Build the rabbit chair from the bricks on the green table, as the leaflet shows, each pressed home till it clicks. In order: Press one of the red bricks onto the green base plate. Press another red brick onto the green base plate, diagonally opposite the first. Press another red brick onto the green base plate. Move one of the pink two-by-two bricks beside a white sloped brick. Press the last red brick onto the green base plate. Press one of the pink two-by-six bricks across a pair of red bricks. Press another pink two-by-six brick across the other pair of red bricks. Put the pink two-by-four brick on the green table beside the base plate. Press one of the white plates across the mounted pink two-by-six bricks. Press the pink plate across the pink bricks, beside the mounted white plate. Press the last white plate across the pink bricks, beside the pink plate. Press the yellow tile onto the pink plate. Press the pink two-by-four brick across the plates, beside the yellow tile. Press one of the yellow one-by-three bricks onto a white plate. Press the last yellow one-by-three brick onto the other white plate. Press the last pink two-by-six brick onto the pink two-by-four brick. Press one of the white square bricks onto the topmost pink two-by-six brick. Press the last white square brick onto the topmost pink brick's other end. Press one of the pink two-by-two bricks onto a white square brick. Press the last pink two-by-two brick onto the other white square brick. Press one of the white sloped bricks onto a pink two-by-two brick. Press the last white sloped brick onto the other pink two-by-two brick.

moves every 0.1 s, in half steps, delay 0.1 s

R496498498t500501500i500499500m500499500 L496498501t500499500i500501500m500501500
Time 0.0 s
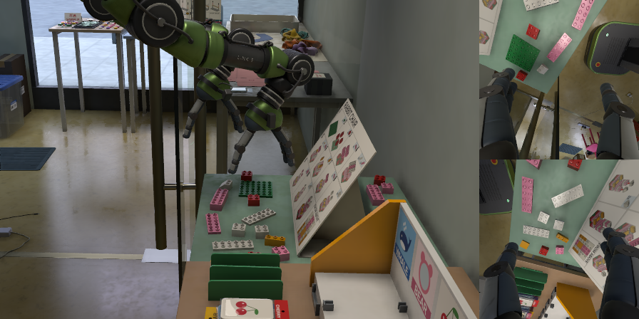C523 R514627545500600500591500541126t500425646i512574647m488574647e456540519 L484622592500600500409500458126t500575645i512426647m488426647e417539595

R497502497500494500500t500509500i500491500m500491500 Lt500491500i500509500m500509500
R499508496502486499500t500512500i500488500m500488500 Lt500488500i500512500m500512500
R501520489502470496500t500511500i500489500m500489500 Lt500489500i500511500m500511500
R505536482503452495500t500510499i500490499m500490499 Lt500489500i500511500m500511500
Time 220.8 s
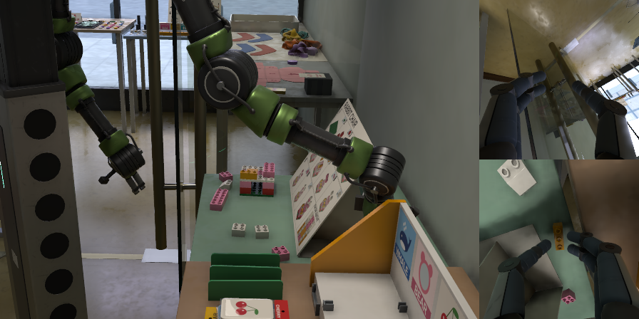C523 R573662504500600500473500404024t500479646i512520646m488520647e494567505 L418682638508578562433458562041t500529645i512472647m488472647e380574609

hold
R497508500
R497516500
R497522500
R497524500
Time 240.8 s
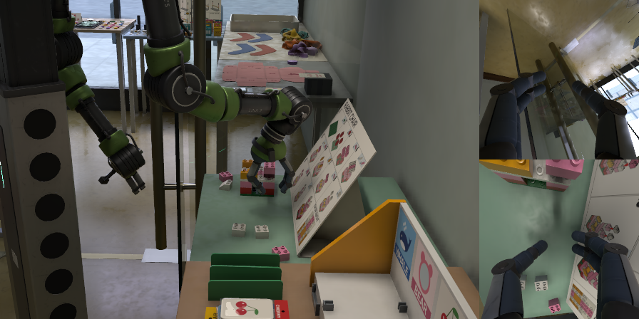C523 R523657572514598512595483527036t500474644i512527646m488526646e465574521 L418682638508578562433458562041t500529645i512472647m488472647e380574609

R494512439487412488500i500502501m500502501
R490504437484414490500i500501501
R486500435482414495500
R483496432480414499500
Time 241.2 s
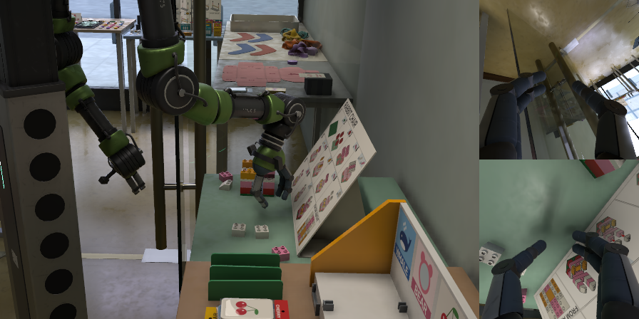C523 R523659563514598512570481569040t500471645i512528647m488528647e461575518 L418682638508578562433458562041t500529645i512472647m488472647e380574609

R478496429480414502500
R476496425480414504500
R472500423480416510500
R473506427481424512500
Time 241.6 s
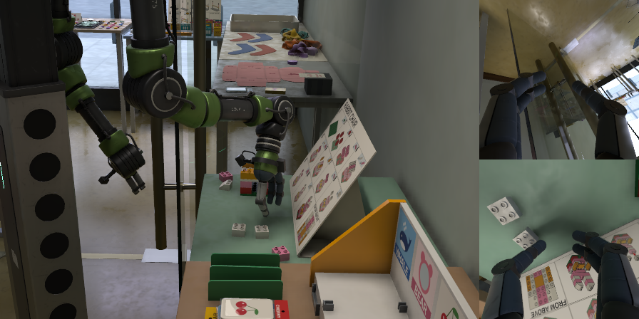C523 R520658553510599508536489593040t500471645i512528647m488528647e456575514 L418682638508578562433458562041t500529645i512472647m488472647e380574609

R476512436485436513500
R482520455489456509500
R488522471494472505500
hold
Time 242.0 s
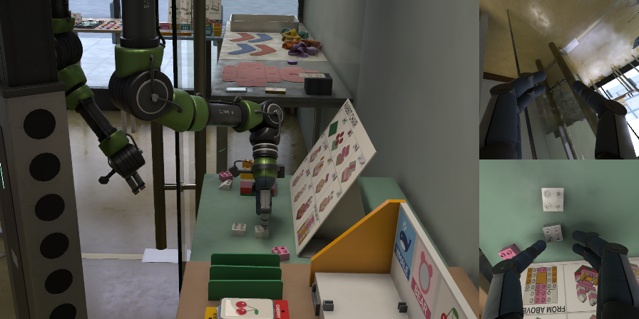C523 R516660542501600501497499600040t500471645i512528647m488528647e450575510 L418682638508578562433458562041t500529645i512472647m488472647e380574609

R496510493
hold
R499500498
R500498500500500500500
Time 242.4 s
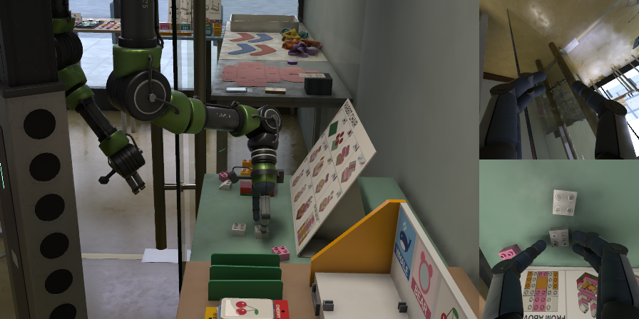C523 R516662540500600500493500600040t500471645i512528647m488528647e450575510 L418682638508578562433458562041t500529645i512472647m488472647e380574609

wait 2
R497510500
R498518501
R498524501
R500522500
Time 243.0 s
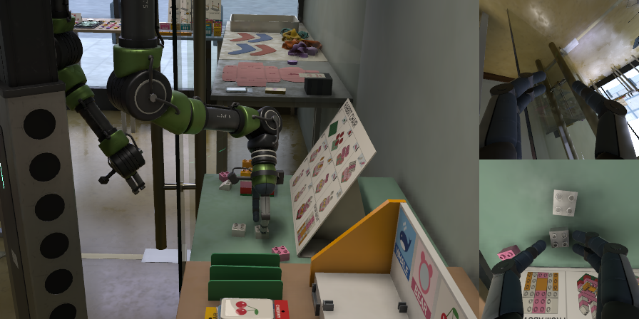C523 R515664540500600500493500600040t500471645i512528647m488528647e451575510 L418682638508578562433458562041t500529645i512472647m488472647e380574609

R499516498
R499510498
hold
hold
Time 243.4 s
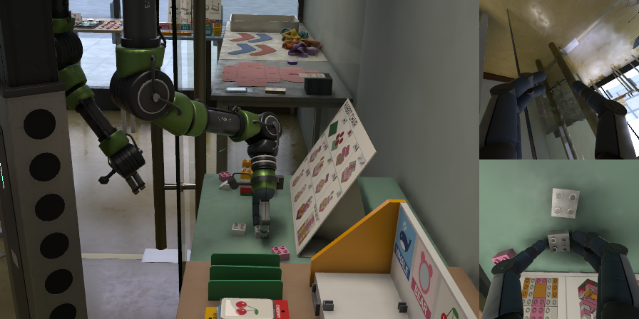C523 R516666541500600500493500600040t500471645i512528647m488528647e451575511 L418682638508578562433458562041t500529645i512472647m488472647e380574609

hold
Rt500505500i500495500m500494500
R497500500
Rt500505500i500495500
Rt500505500i500495500m500494500
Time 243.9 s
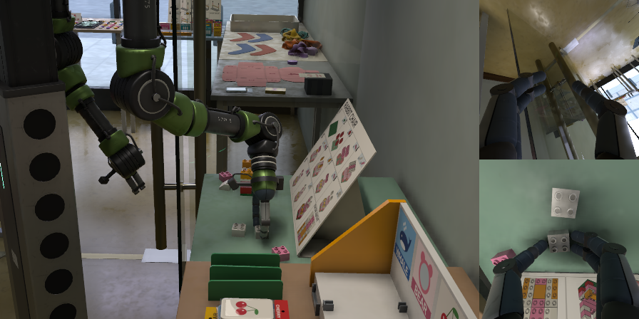C523 R516667541500600500493500600032t500475645i512525647m488524647e451575511 L418682638508578562433458562041t500529645i512472647m488472647e380574609

R499500498t500505500i500495500m500494500
Rt500500499i500498500m500499500
Rt500513495i500490496m500490496
Rt500526488i500480492m500480491
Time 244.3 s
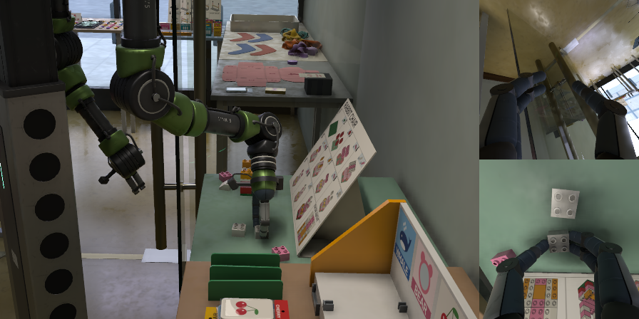C523 R515667541500600500493500600029t500476646i512522647m488522647e451575511 L418682638508578562433458562041t500529645i512472647m488472647e380574609

Rt500535481i500473488m500472487
Rt500533482m500473488
Rt500532483
Rt500531484
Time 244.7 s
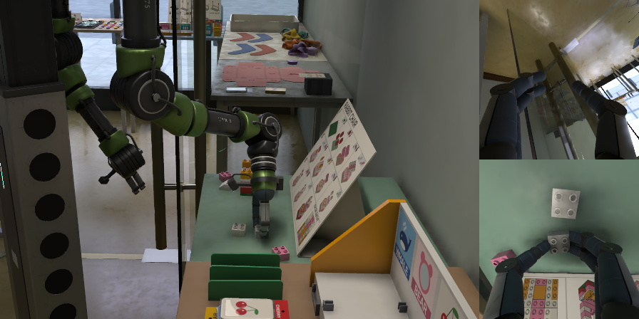C523 R515667540500600500493500600025t500479644i512521646m488521646e451575511 L418682638508578562433458562041t500529645i512472647m488472647e380574609

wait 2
R498482501
R500464506500496500500
R502446520500486500500
R503440540500470500500
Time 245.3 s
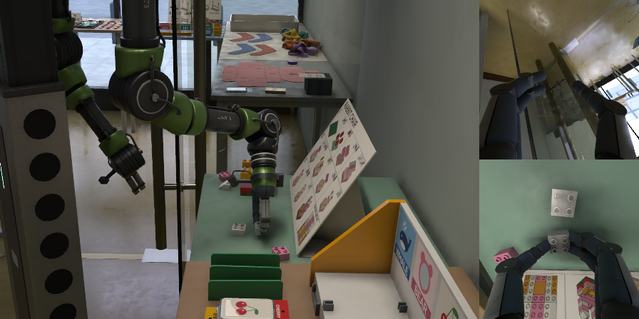C523 R515664541500600500492500600025t500479644i512521646m488521646e451575511 L418682638508578562433458562041t500529645i512472647m488472647e380574609

R508438570500450500500
R511440594500432500500
R514444613500420500500
R514448621500414500500
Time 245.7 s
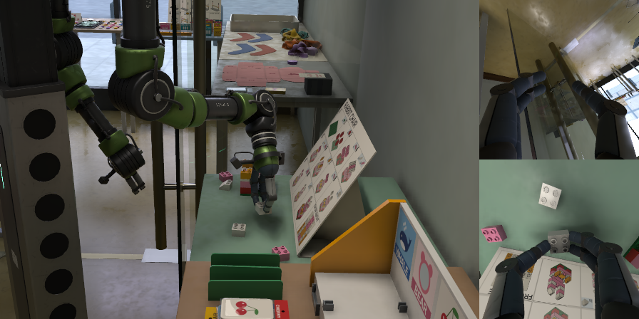C523 R517653554500600500460500592025t500479644i512521646m488521646e452575511 L418682638508578562433458562041t500529645i512472647m488472647e380574609

R513452624501412502500
R515452626501412502500
R513454624501412502500
R513456624503412503500
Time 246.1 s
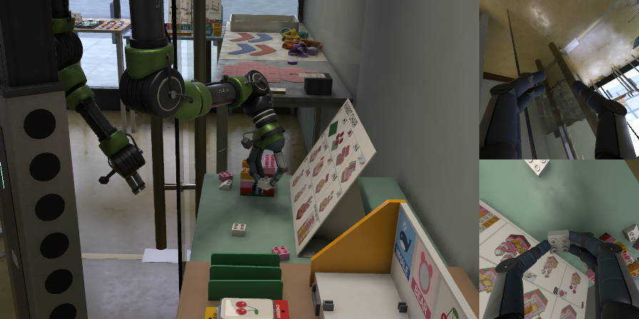C523 R520645575499600499422500562025t500479644i512521646m488521646e457575516 L418682638508578562433458562041t500529645i512472647m488472647e380574609

R512460620503416503500
R513466611503422503500
R511476594503434503500
R509488574503448503500
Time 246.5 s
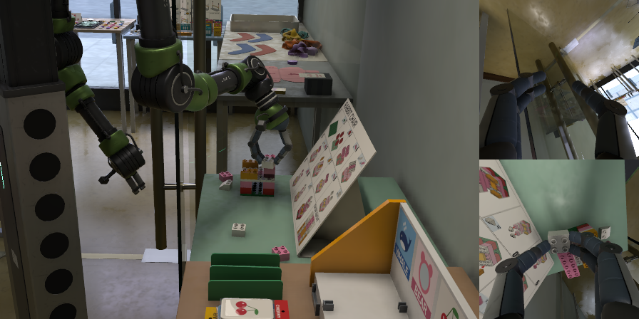C523 R522640591498600500404498527025t500479644i512521646m488521646e460575522 L418682638508578562433458562041t500529645i512472647m488472647e380574609

R504506547503466503500
R503518524503480503500
R499518508
hold
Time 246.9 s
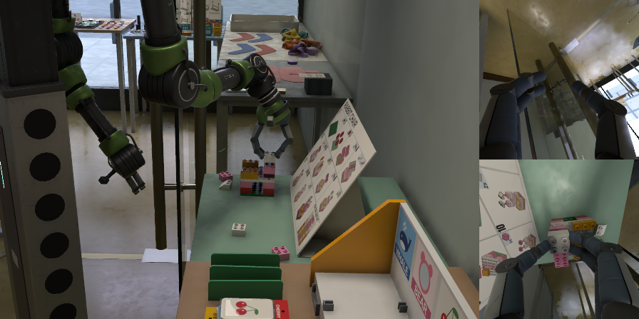C523 R523642599496600500400496507025t500479644i512521646m488521646e463574527 L418682638508578562433458562041t500529645i512472647m488472647e380574609

hold
Rt500530485i500473488m500472487
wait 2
R499500498
R499504498498498501500
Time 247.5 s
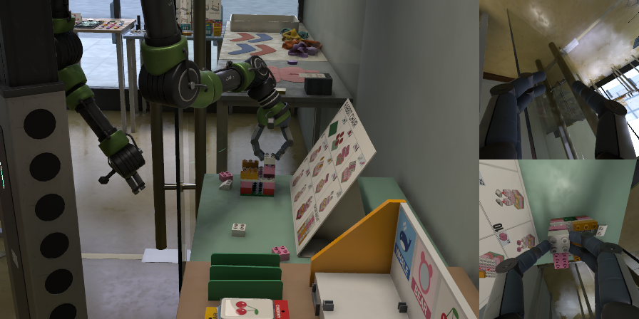C523 R523642599496600500400496506025t500479644i512521646m488521646e463574527 L418682638508578562433458562041t500529645i512472647m488472647e380574609

R499506498
R500508500
R500506500
R500506500
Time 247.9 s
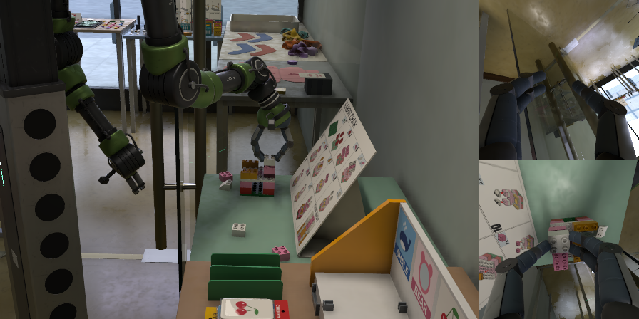C523 R523643600495600499400495506025t500479644i512521646m488521646e464574528 L418682638508578562433458562041t500529645i512472647m488472647e380574609

R500504500
R501502502
R501502502
R501504502
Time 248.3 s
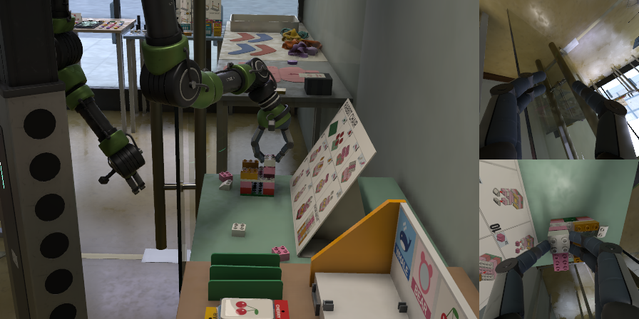C523 R523644600495600499400495506025t500479644i512521646m488521646e464574528 L418682638508578562433458562041t500529645i512472647m488472647e380574609

R499510498
R496516495
R495522494
R495524494
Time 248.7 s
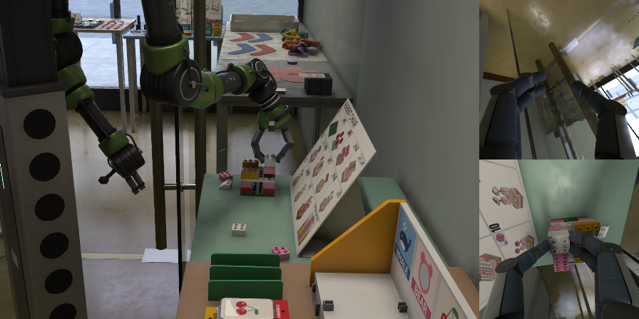C523 R523645600495600500400495506025t500479644i512521646m488521646e464574528 L418682638508578562433458562041t500529645i512472647m488472647e380574609

hold
Rt500532484i500474489m500473489
R496512495
R497504497
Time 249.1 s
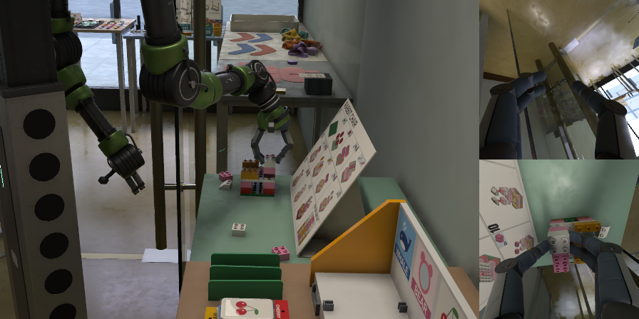C523 R523645600496600500400496506025t500479643i512521646m488521646e464574528 L418682638508578562433458562041t500529645i512472647m488472647e380574609

hold
R497504497
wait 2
R497502497t500517494i500486496m500486496
R497500497t500501500i500499500m500499500
